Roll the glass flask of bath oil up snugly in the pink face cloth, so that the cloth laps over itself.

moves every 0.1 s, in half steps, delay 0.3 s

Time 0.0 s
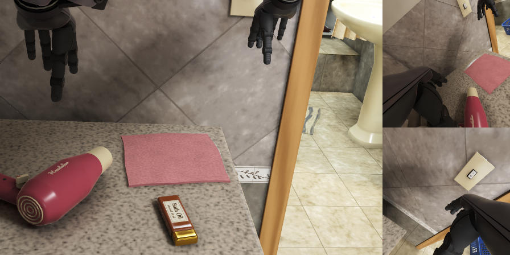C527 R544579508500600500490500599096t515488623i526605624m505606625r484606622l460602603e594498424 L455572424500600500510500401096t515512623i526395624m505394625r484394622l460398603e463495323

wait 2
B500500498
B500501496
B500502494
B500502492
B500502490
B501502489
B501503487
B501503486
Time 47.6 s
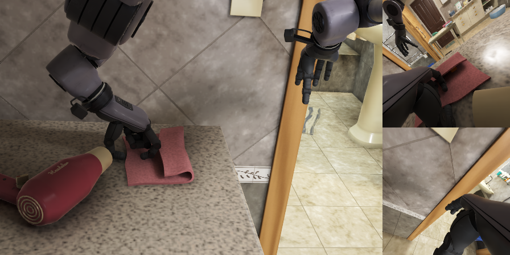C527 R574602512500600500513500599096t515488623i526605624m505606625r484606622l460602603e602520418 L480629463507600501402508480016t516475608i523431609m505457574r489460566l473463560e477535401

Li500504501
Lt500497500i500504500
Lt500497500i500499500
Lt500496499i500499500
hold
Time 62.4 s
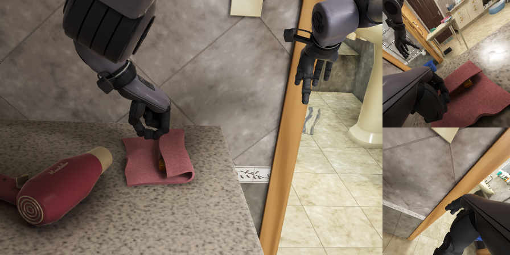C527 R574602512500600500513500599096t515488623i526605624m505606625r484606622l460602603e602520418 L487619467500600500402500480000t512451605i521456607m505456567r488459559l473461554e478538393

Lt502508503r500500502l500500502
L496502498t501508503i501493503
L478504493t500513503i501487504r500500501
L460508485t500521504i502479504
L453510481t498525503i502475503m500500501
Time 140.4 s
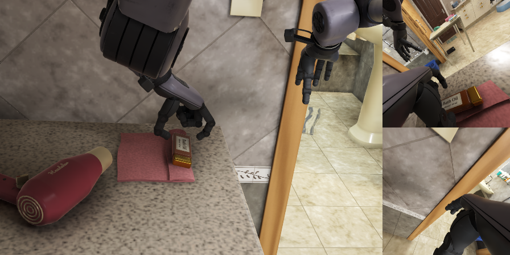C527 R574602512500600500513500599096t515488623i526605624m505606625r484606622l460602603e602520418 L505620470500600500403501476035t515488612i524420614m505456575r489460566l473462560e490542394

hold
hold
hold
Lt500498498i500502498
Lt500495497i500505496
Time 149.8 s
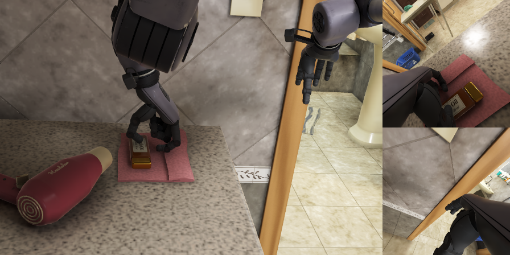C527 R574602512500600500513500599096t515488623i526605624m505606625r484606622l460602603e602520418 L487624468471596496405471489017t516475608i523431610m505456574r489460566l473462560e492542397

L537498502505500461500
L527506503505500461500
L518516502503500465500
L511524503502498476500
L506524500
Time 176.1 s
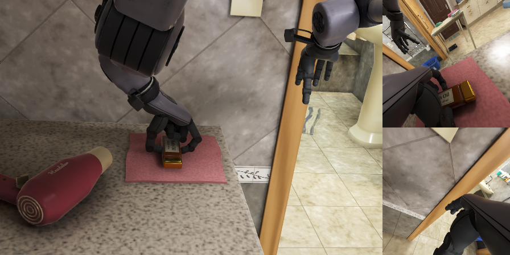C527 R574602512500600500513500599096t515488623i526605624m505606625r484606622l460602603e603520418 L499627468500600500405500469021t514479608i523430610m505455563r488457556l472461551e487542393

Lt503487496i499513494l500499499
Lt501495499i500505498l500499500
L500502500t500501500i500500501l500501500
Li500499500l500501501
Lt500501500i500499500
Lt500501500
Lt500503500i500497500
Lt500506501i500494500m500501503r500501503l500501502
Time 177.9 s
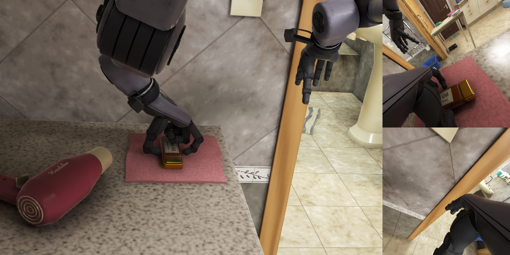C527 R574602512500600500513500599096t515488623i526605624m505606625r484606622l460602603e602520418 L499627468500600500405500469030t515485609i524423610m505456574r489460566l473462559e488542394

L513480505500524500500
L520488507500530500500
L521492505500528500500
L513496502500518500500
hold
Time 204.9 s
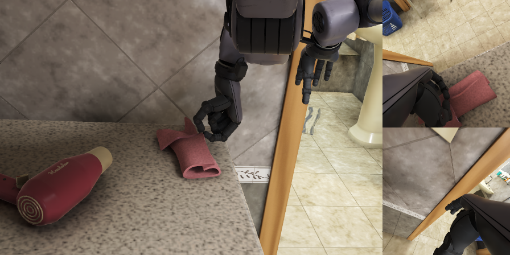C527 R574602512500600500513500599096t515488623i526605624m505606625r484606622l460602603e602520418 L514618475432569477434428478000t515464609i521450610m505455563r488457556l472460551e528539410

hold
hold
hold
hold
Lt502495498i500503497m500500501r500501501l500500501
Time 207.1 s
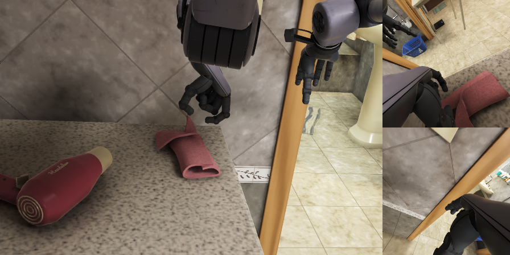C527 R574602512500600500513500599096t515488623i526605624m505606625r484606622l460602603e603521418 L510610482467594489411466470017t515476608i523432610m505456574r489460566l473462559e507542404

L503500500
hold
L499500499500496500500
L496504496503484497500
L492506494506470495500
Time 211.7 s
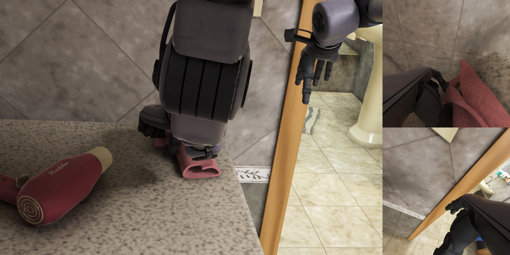C527 R574602512500600500513500599096t515488623i526605624m505606625r484606622l460602603e602520418 L494627477487597523546526415017t515476608i523432610m505456574r489460566l473462559e507548374

Li499505500
Li499505500
Lt500498500i500505500
Lt500497500i500505499
Lt500496500i500505499
Lt500496500i500505500
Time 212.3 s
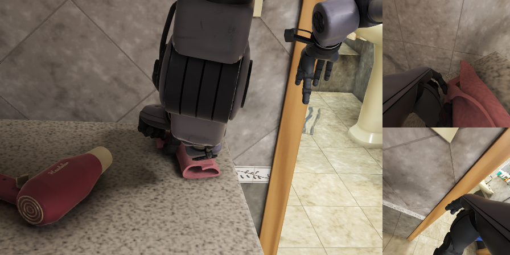C527 R574602512500600500513500599096t515488623i526605624m505606625r484606622l460602603e602520418 L494627477487597523546526415008t516471608i522440610m505456574r489460566l473462559e507548374

Lt500496500i500505500
Lt500496500i500505500
Lt500496500i500505499
Lt500496500i500505499
Lt500496500i500504499
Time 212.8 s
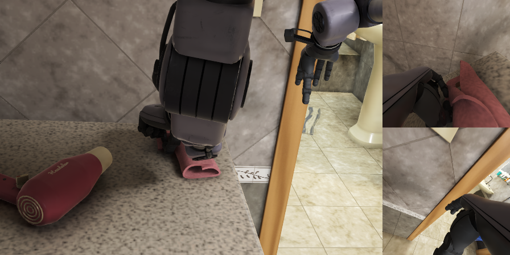C527 R574602512500600500513500599096t515488623i526605624m505606625r484606622l460602603e602520418 L494626477487597523546526415000t516466608i521447610m505456574r489460566l473462559e507548374

Lt500495500
Lt500495500
Lt500494499
Lt501494499
Lt501493498
Lt501497498i500502498
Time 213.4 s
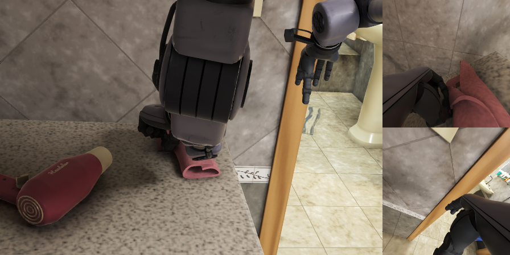C527 R574602512500600500513500599096t515488623i526605624m505606625r484606622l460602603e602520418 L494626477487597523546526415000t514460610i521451610m505456574r489460566l473462559e507548374

Lt502495496i500505496m500500499r500500499
Lt502492495i499508495m500500497r500500497l500500497
Li499508495
Lm500500497r500500497
Lm500500497r500500497l500500498
L500502500m500500497r500500497l500500498
Lm500500497r500500497l500500498
Lm500500497r500499497l500499498
Lm500500497r500499497l500499498
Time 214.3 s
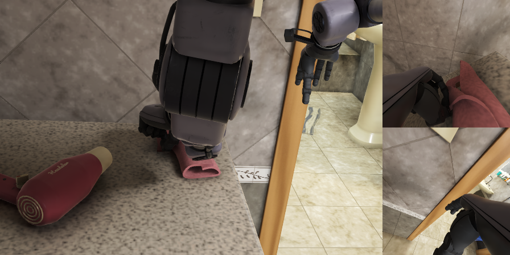C527 R574602512500600500513500599096t515488623i526605624m505606625r484606622l460602603e602520418 L494627477487597523546526415000t514458609i521451610m505456569r489460561l473462555e507548374

Lm500500497l500499498
Lm500500497r500499498l500499498
Lm500499498
L500502500r500499499l500499499
Lm500499499r500498499
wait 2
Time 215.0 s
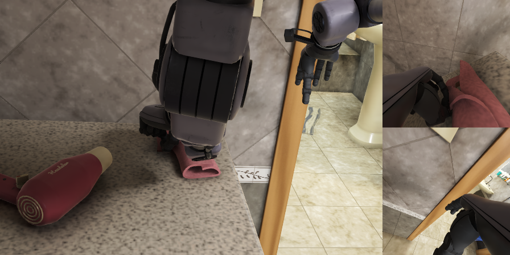C527 R574602512500600500513500599096t515488623i526605624m505606625r484606622l460602603e602520418 L494627477487597523546526415000t514458609i521451610m505456563r488458556l472461551e507548374

L490492495t502494497i499506496m500500501r500500501
L482484489t502502499i501497499m500501505r500502504l500501503
L485474487t501513500i501485500m500502508r500503509l501503506
L498468489t501517500i502482500m500500506r500501507l501502506
L510468491506500503500m500500506r500501506l500501505
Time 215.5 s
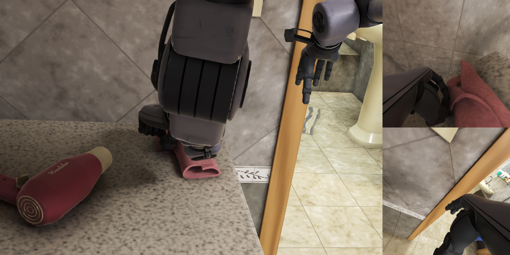C527 R574602512500600500513500599096t515488623i526605624m505606625r484606622l460602603e602520418 L493626476487597523546526415000t514458609i521451610m505455563r488457556l472460551e507548374

L520474492511502506500m500500505l500500503
L529480490517502509500i500498500r500501502
L533484492519502509500
L536488492522504509500
L533490494519504509500
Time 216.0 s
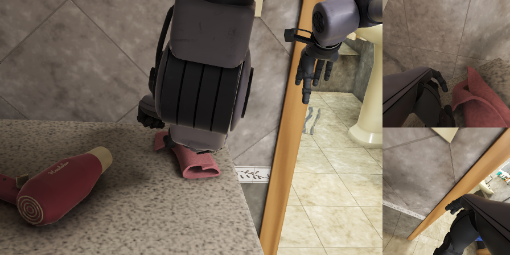C527 R574602512500600500513500599096t515488623i526605624m505606625r484606622l460602603e603520418 L495618473484594529544533417016t515475609i523432609m505457574r489460566l473463559e507547366

L521494497514504506500
hold
L500500500
hold
L501502499
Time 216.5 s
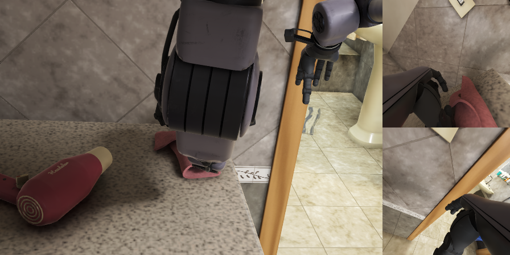C527 R574602512500600500513500599096t515488623i526605624m505606625r484606622l460602603e602520418 L501616473478588542539547421017t515476609i523432609m505457575r489460566l473463559e508547363

L504508502500502500500
L508514503500504500500
L510516508500506500500
L505514509
L501508513
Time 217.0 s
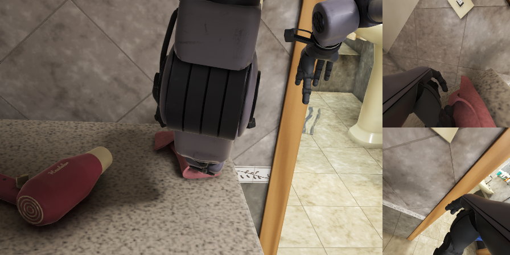C527 R574602512500600500513500599096t515488623i526605624m505606625r484606622l460602603e602520418 L502617473479588542538547421017t515476609i523432609m505457575r489460566l473463559e508547363

L499504514
L498502510t501500500
hold
hold
hold
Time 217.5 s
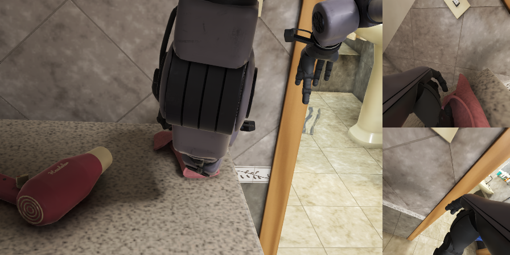C527 R574602512500600500513500599096t515488623i526605624m505606625r484606622l460602603e602520418 L503619476480588543537547420017t515476608i523432609m505457575r489460566l473463559e508548367

Lt501500500
Lt501498500i500501500
L501500501t501495500i500505500
L503498503t500495500
L504496507i499505500
L502498511i499505500
L501500510i499505500
L500500506t500498500i499505500
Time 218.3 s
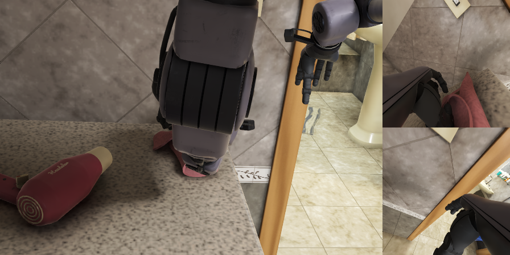C527 R574602512500600500513500599096t515488623i526605624m505606625r484606622l460602603e602520418 L503619476480588542537547420010t515472608i522436609m505457575r489460566l473463559e508548367

L499502501t500497500i499505500
L500502500t500496500i499505500
L500502500t501496500i500505500
L500502500t501496500i500505500
L500502500t500496500i499505500
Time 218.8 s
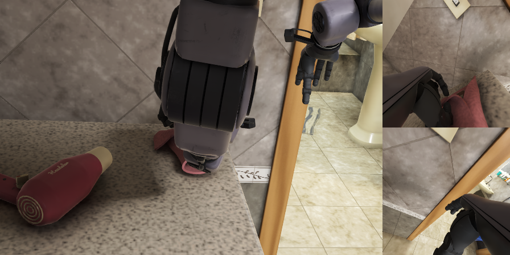C527 R574602512500600500513500599096t515488623i526605624m505606625r484606622l460602603e603520418 L503619478480588543537547420004t515469609i522444610m505457575r489460566l473463559e508548369

L500502500t500495500i500505499
L500504500t500494499i500505498
Lt501498499i500503498
Lt501495497i500506496m500500498r500500499l500500499
Lt501492495i499508494m500500497r500500497l500500497
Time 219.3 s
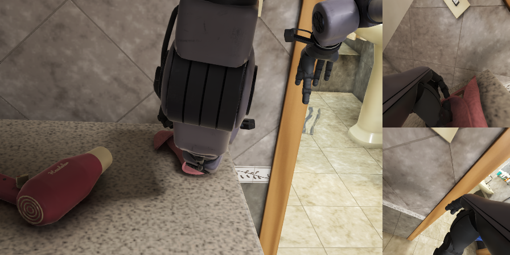C527 R574602512500600500513500599096t515488623i526605624m505606625r484606622l460602603e602520418 L503619478480588543537547420000t515465610i521449611m505457575r489460566l473463559e508548369

Lt501491496i499509494m500500497
Lm500500497r500500497l500500497
Lm500500497r500500497l500500498
Lm500500497l500500498
Lm500500497r500500497l500499498
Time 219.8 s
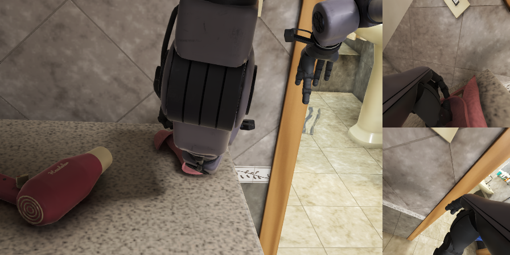C527 R574602512500600500513500599096t515488623i526605624m505606625r484606622l460602603e602520418 L503619478480588543537547420000t515465609i521449610m505456571r489460563l473463556e508548369

L499498501497506500500m500500497l500499498
L494492503492518497500t501492496i499508495m500500497r500499497l500499498
L487488504486530497500m500500497l500499498
L486484502483534496500m500500497r500499498
L488484505486532497500t501492497m500499498r500499499l500499499
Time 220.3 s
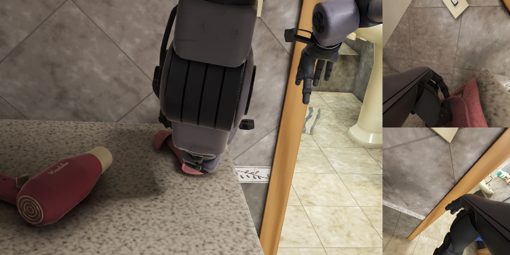C527 R574602512500600500513500599096t515488623i526605624m505606625r484606622l460602603e602520418 L503619478481589542535546418000t515465609i521449610m505456567r489460559l473462553e508548369

L493488504489524497500r500499499l500499499
L490490504493518498500m500499499r500499499
L489490502494514500500r500499499
L490494501493516501500
L494498500492522500500
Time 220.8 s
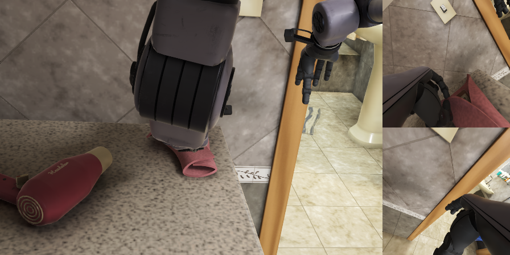C527 R574602512500600500513500599096t515488623i526605624m505606625r484606622l460602603e602520418 L500616479495594534512534407000t515465609i521449610m505455563r488458556l472460551e502547366

L496498501493526501500
L490496501491530502500
L487496501490534504500
L487496501491536502500
L486498502491538502500t501493497
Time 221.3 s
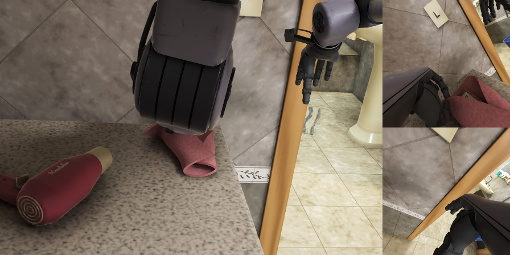C527 R574602512500600500513500599096t515488623i526605624m505606625r484606622l460602603e603520418 L498615479501596528493528404000t515465609i521449610m505455562r488457556l472460551e500547367

L484498501490538501500
L483498502489540502500
L482500501490540501500
L480504499494540500500
L479508498496538498500
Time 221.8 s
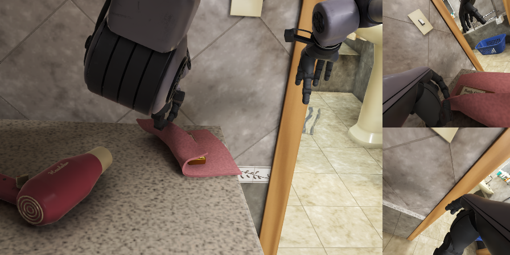C527 R574602512500600500513500599096t515488623i526605624m505606625r484606622l460602603e603521418 L494614479507598520461521410000t516465609i521449610m505455562r488457556l472460551e486544373

L476512495500538497500
L475512496502538496500
L473514495502538496500
L475514496502538496500
L475516496503538494500
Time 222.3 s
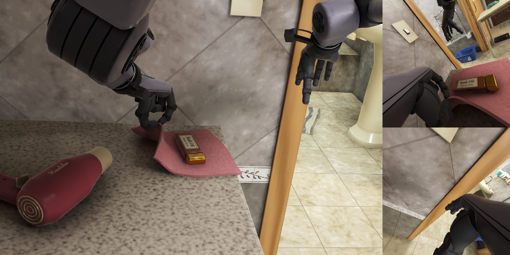C527 R574602512500600500513500599096t515488623i526605624m505606625r484606622l460602603e602521418 L490616478512598515436520426000t516465609i521450610m505455562r488457556l472460551e477540381

L478512496502532496500
L487506498501518499500
L496502498500506500500
hold
hold
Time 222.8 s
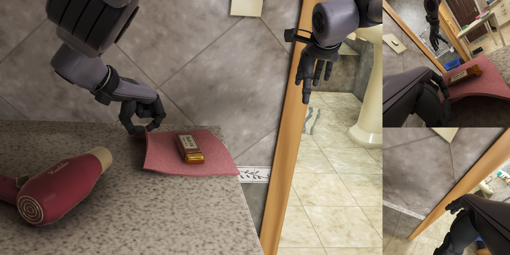C527 R574602512500600500513500599096t515488623i526605624m505606625r484606622l460602603e602521418 L485619477520597513417524450000t516465609i521449610m505455562r488457556l472460551e473535395

hold
hold
hold
L490512495499508501500
L483522491497516503500
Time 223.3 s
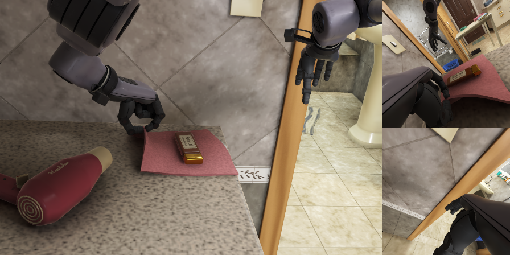C527 R574602512500600500513500599096t515488623i526605624m505606625r484606622l460602603e602520418 L485619477520597513417524450000t516465609i521449610m505455562r488457556l472460551e473535397

L482524489498520504500
L484522488497520506500
L484518488497516506500
L485514489497512506500
L485514489497510506500
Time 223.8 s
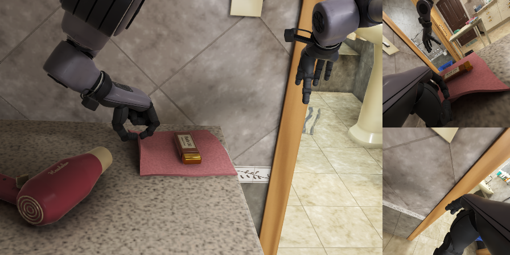C527 R574602512500600500513500599096t515488623i526605624m505606625r484606622l460602603e602520418 L481624474519598509411521461000t516465609i521449610m505455562r488457556l472460551e475532406

L488512487497510506500
L492506494
hold
hold
L500504497
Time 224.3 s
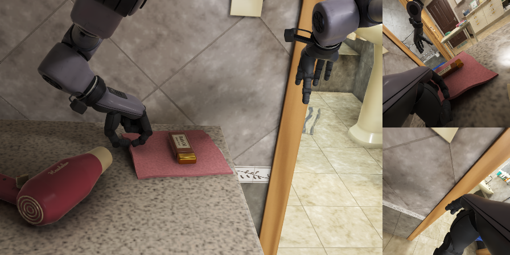C527 R574602512500600500513500599096t515488623i526605624m505606625r484606622l460602603e602520418 L478626472516598506407517468000t515465609i521450609m505455562r488457556l472460551e477529414

hold
hold
L500500500
hold
hold
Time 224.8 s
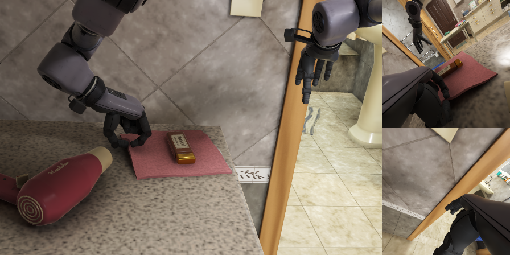C527 R574602512500600500513500599096t515488623i526605624m505606625r484606622l460602603e602520418 L478627472516599505407517469000t515465609i521450609m505455562r488457556l472460551e478528416

hold
L500500500
hold
hold
hold
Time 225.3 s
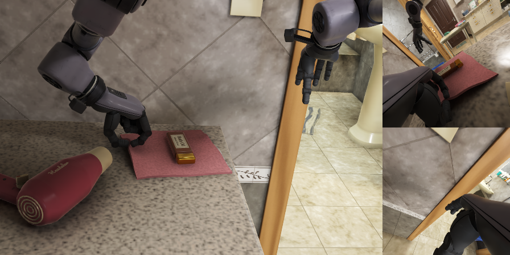C527 R574602512500600500513500599096t515488623i526605624m505606625r484606622l460602603e602520418 L478626472516599505407517469000t514465609i521450609m505455562r488457556l472460551e478528416

hold
L499502499t502496498i500503498m500500501r500500501l500500501
L499504496t501507502i501489503m500501505r500502505l500501504
L497504494t501517504i502474505m500501509r500500507l501503506
Lt501519504i503471505m500499508r500502508l501502506
L500500500t500515502m500500506r500501505l500501505
Lt500510500m500501504r500501503
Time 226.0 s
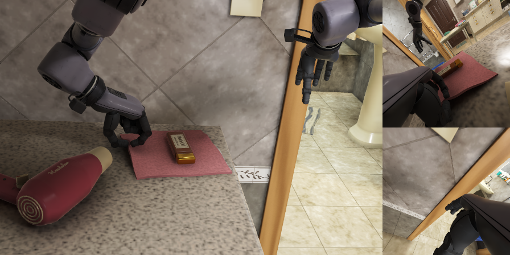C527 R574602512500600500513500599096t515488623i526605624m505606625r484606622l460602603e602520418 L478627472516599505407517468003t515469610i522444610m505456566r488459559l473461553e478528415

Lt499507500m500501502
Lt499506500
hold
L499500499t500504501
Lt500504501
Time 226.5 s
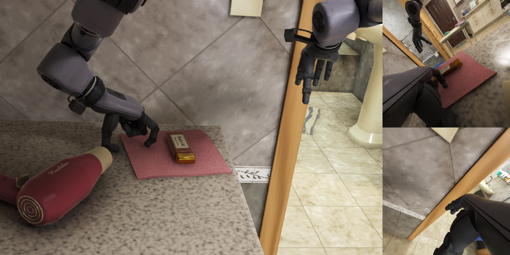C527 R574602512500600500513500599096t515488623i526605624m505606625r484606622l460602603e602520418 L478627472516599505407517468033t516486612i524419614m505457574r489460565l473463559e478528415

L497498497
Lt499503501
hold
L500490500
L506472500500500503500t500501500
L516460499500500506500t500498500
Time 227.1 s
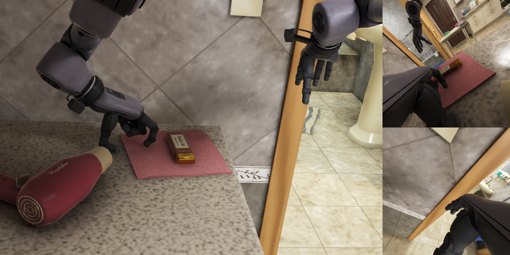C527 R574602512500600500513500599096t515488623i526605624m505606625r484606622l460602603e602520418 L477626471516599505407517468037t515490612i524419614m505456574r489459566l473463559e477529414

L537460504497498508500
L555468512497494508500t500498500
L566478516497492508500
L567486512497492508500
L567488514497492508500
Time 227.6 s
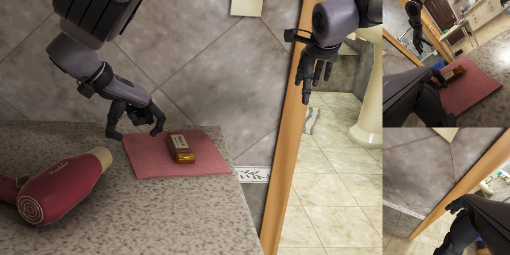C527 R574602512500600500513500599096t515488623i526605624m505606625r484606622l460602603e602520418 L482619472511599503406511467036t515489613i524419614m505456574r489459566l473463559e474534400

L566488516498492510500
L562488514497492508500
L553490511497494508500
L531494507
hold
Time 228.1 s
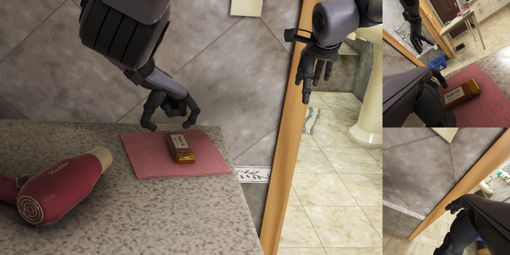C527 R574602512500600500513500599096t515488623i526605624m505606625r484606622l460602603e602520418 L500615476502600501409502460035t515488613i524419614m505456574r489459566l473463559e485541393

hold
hold
L501504499
L500522492500498500500
L502540485500496500500
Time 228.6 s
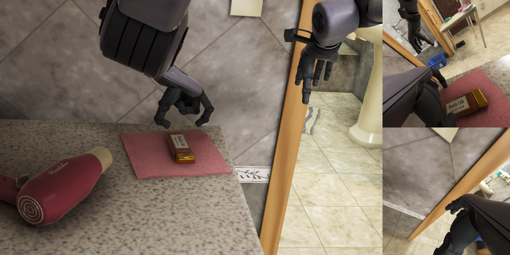C527 R574602512500600500513500599096t515488623i526605624m505606625r484606622l460602603e602520418 L504614477500600500409500459035t515488613i524419614m505456574r489459566l473463559e489542393

L502546485
L500540492
L499534499
L500530500
L501520499
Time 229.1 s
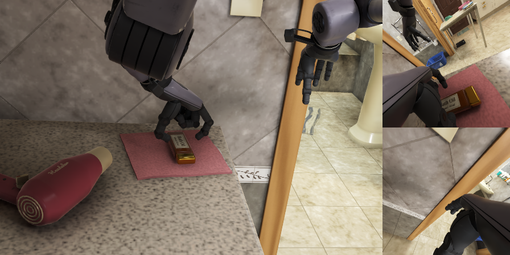C527 R574602512500600500513500599096t515488623i526605624m505606625r484606622l460602603e602520418 L504622474500600500410500457035t515488613i524419614m505456574r489459566l473463559e490543393

hold
hold
Lt500498498i500502498
Lt501495496i500505496
Lt500495496
Lt500496498i500504498
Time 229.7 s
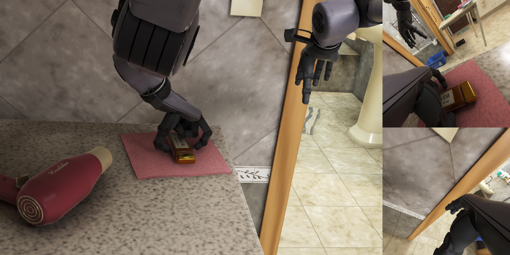C527 R574602512500600500513500599096t515488623i526605624m505606625r484606622l460602603e602520418 L504627474500600500410500457035t515488612i524420614m505456574r489459566l473463559e492543395

Lt500497499i500503499
Lt500494500i499505500
Lt500494500i500505500
Li500505500
Lt501498499i500503498
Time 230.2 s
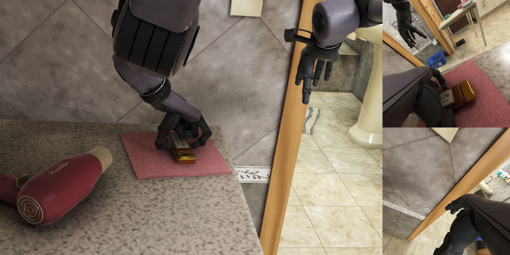C527 R574602512500600500513500599096t515488623i526605624m505606625r484606622l460602603e602520418 L504627474500600500410500457024t516481609i523427610m505456574r489459566l473463559e492543395

Lt501492497i499509496m500500497r500500498l500499498
Lt502485495i499514493r500500497l500500497
Lt502484495i499515493m500500497
Lt502483495i499517493m500500497r500500497l500500498
Lm500500497r500500497l500500498
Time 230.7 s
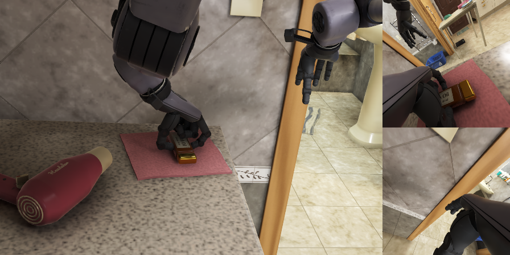C527 R574602512500600500513500599096t515488623i526605624m505606625r484606622l460602603e602520418 L504627474500600500410500457021t515478608i523429609m505456572r489459564l473462558e492543395

Lm500500497l500500498
Lm500500497r500499497l500500498
hold
L499498501m500500497r500499497l500499498
L493490498500498500500
